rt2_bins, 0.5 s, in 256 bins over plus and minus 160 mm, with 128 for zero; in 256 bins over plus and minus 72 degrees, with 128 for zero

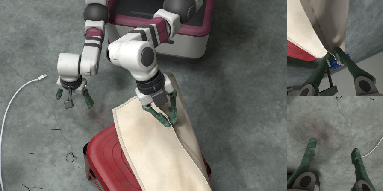R 494 -228 139, 4 -8 -100, -8 -99 7, 100. L 631 112 401, 29 43 -85, -57 79 21, 1. Camera 1052 140 1297, -47 -10 -88, -19 98 -1

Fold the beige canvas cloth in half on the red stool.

0 128 128 128 128 128 128 0 147 83 105 103 111 125 253
